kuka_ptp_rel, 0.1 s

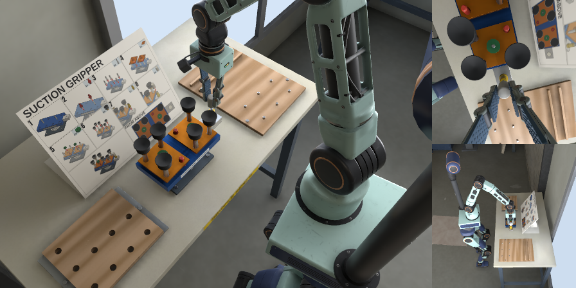R joints 21 19 1 118 -1 43 -101, 422 -144 977, 1 -1 -100, 99 -15 1, 22. Torso joints 386. Base. Camera 43 483 1794, 29 -50 -82, -86 -51 0

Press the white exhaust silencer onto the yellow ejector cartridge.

PTP_REL {A1 -0.02, A2 0.02, A3 0.01, A4 0.09, A5 -0.01, A6 -0.11, A7 0.04}
GRIP(0.0)
